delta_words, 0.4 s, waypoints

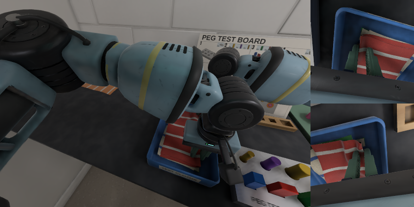R 190 331 301, -1 100 1, 95 2 -30, 11. L 128 331 131, 1 100 -1, -96 2 29, 16. Base. Head 6 43. Camera 362, 0 68 73, 100 0 0

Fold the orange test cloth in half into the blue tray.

R up 4 ccw 1 open 16 L up 4 ccw 1 open 10 B500500500 E498500
